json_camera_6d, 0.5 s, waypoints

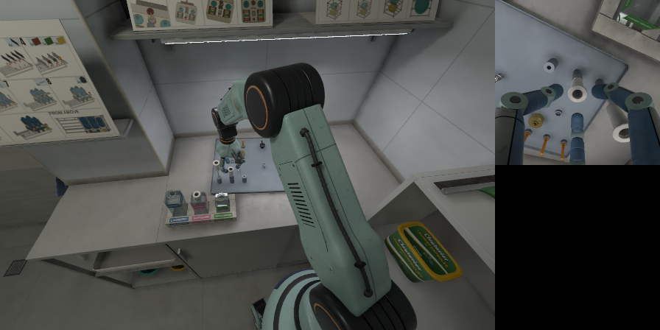R -74 3 809, 0 66 75, -100 -3 3, 43, tips 0 -30 147, 25 15 146, -26 15 147. Base. Camera 1561, 0 -65 -76
{"arm": {"position": [-0.074, 0.003, 0.809], "rotation": [-0.048, 0.749, -0.661, -0.999, -0.034, 0.034], "gripper": 0.043, "thumb": [0.000, -0.030, 0.147], "index": [0.025, 0.015, 0.146], "middle": [-0.026, 0.015, 0.147]}, "base": [0.000, 0.000, 0.000]}

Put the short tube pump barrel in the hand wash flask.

{"arm": {"position": [-0.075, 0.023, 0.833], "rotation": [-0.049, 0.752, -0.657, -0.999, -0.036, 0.034], "gripper": 0.043, "thumb": [0.000, -0.030, 0.147], "index": [0.025, 0.015, 0.146], "middle": [-0.026, 0.015, 0.147]}, "base": [0.000, 0.001, 0.000]}
